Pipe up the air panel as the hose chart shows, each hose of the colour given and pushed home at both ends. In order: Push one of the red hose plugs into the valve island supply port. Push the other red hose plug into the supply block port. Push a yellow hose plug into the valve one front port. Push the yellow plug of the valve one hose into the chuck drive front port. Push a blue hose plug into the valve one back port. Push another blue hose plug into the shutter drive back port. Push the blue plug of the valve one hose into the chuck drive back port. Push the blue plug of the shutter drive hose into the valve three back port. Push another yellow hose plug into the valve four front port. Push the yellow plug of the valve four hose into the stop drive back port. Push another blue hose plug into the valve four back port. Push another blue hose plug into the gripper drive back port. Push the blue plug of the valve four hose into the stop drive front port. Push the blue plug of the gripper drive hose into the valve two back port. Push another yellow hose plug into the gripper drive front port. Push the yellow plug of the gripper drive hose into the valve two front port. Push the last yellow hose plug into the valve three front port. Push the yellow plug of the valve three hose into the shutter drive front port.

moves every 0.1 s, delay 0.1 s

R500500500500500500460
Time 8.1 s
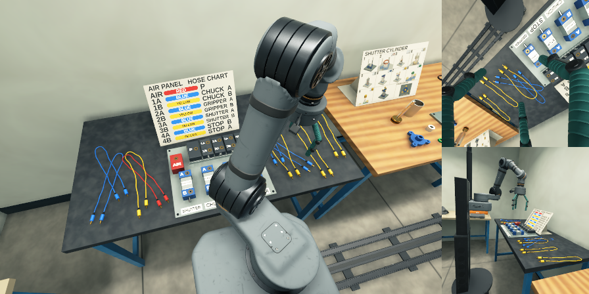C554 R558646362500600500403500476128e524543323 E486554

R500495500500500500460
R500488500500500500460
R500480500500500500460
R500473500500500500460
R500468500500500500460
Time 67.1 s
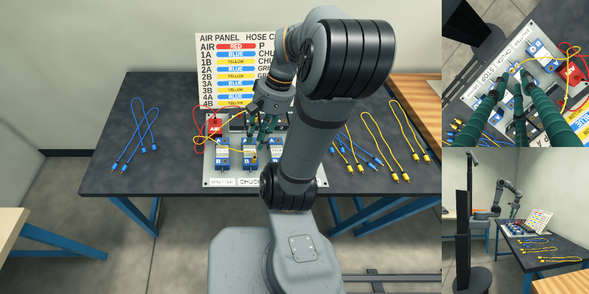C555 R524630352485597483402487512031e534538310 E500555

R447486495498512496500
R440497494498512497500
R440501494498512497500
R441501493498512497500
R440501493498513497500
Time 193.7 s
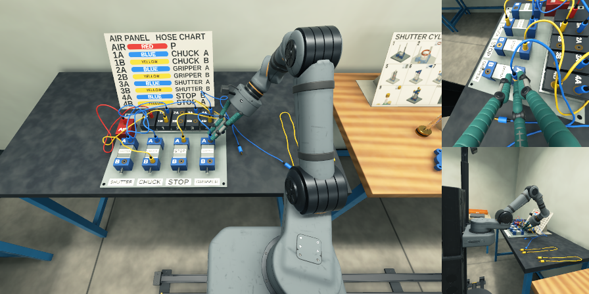C555 R492652373436571469431465564016e544560353 E500555

R501502500509500480500
R500500499512499473500
R501500499513499471500
R502500500513499472500
R502502500511499476500
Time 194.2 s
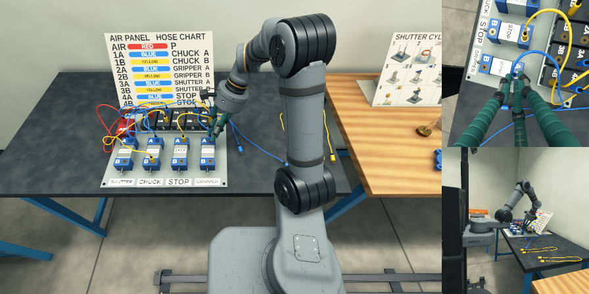C555 R492652372473596487420486558016e529548337 E500555

R502505501505500489500
R503510501499500502500
R504513502497500505500
R502514501
R501511500
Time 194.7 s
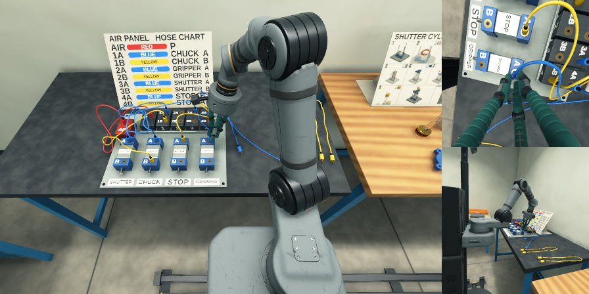C555 R491653373477597489419488558016e526548337 E500555

R501510500
R501507500
R501503500
hold
R501502500
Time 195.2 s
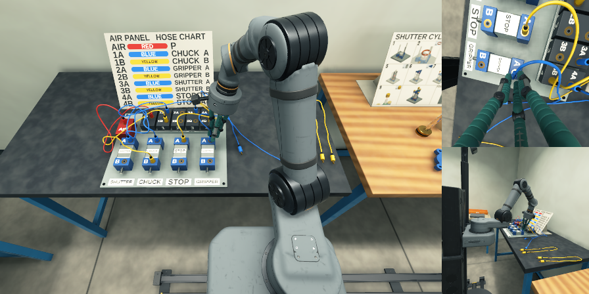C555 R492653373479597490419488558016e527548336 E500555

hold
hold
hold
R501502500499500500510
hold
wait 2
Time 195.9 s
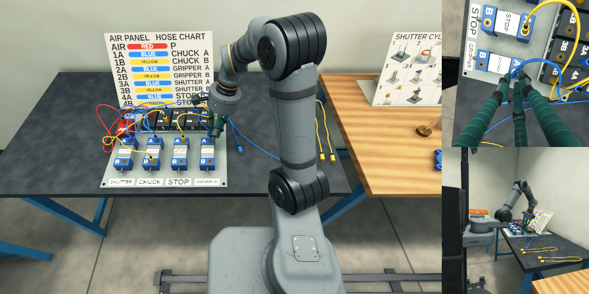C555 R492653372479597489419489558026e527548336 E500555

R500498500500500500506
R502491501
R503482502
R504471501501503499500
R505463500501507497500
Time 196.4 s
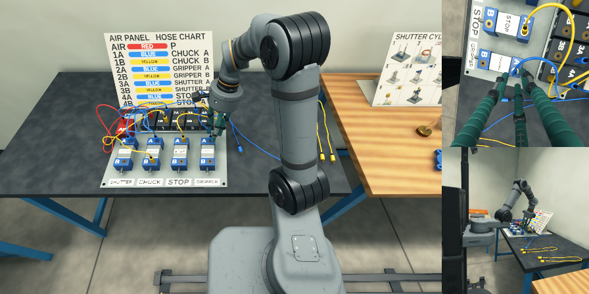C555 R493648373479597489419489558032e528546332 E500555

R505454500501512495500
R507451499501518493500
R511463497502524491500
R514480496501528489500
R515494495500530488500
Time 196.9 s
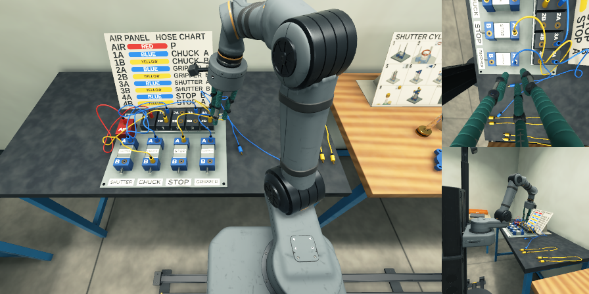C555 R497626372488599499441494581032e529541320 E500555

R515500496499531487500
R516502495497531488500
R516502495496530488500
R515502495495530488500
R514502496494530489500
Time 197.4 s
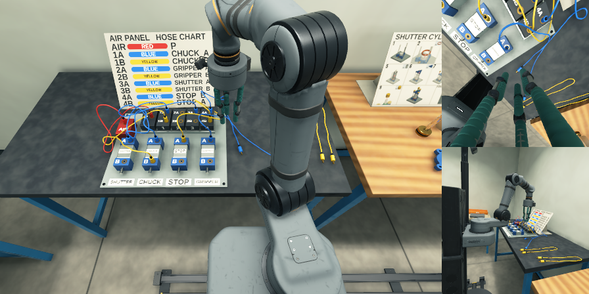C555 R506625370509600495495505600032e523541321 E500555

R515503496493530490500
R515506497492530491500
R513518498491530493500
R511531498491528494500
R508539499492522495500
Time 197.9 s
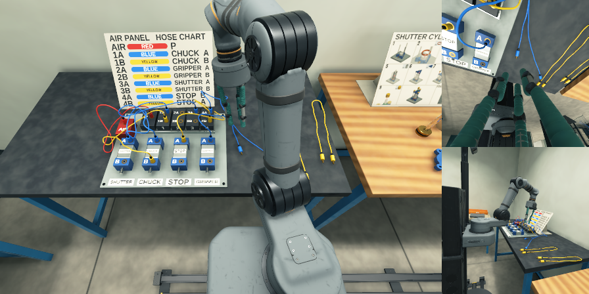C555 R514631368515595473552516584032e520547336 E500555

R504542500494516497500
R502538500496512499500
R502530500498510499500
R502521500499507499500
R500515500499505500500
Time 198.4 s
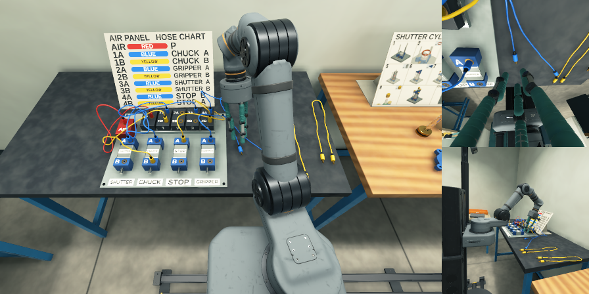C555 R516650367511591459573520565032e520556348 E500555

R500508500
hold
hold
hold
R500504501496500499500
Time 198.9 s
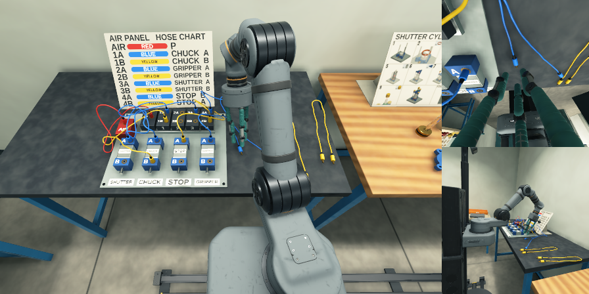C555 R516653368509591459575521563032e520557349 E500555

R500509502491500498500
R501514505485500497500
R502516505482500496500
R502518504483500496500
R501518503486500497500
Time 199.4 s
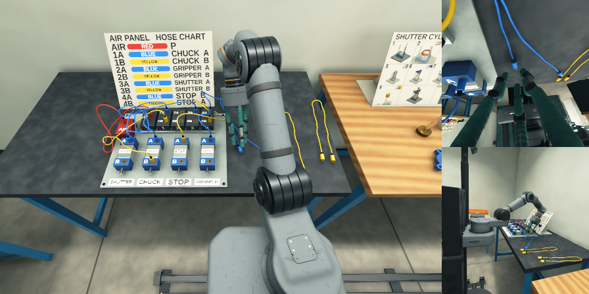C555 R516659369514578439577531556032e518578365 E500555

R501517501492500499500
R500514500
R500508499
hold
hold
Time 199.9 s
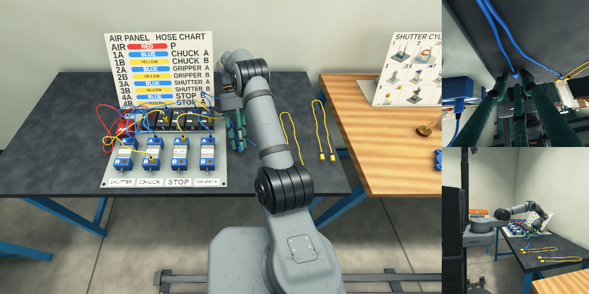C555 R517666370515571431577535553032e517588369 E500555

R500503500500500500490
R500503500500500500490
R500503501500499500490
R500503500500499500471
R499501500500500500500
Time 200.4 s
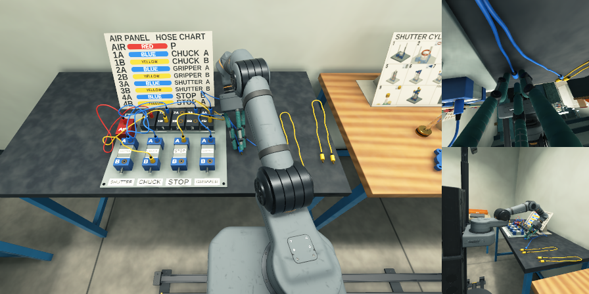C555 R517666370515571431577535553021e517588369 E500555

hold
hold
hold
hold
hold
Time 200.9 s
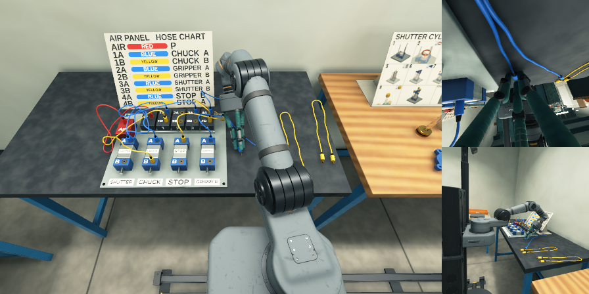C555 R517666370515571431577535553016e517588369 E500555

R500491499502496501500
R500479499505492502500
R499466499508488503500
R498457498510484503500
R498448497511480504500
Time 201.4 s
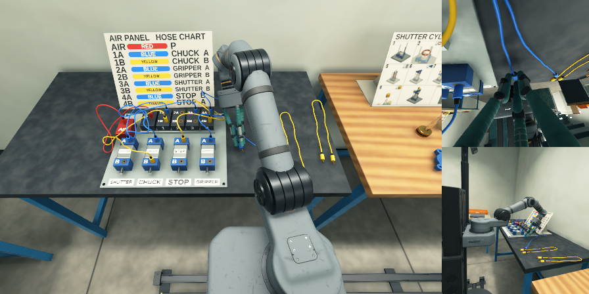C555 R516656370521578441568532566016e515571360 E500555

R499442497512477506500
R497442496513475509500
R493447495512474510500
R486462493511472512500
R478478490510471513500e516476453
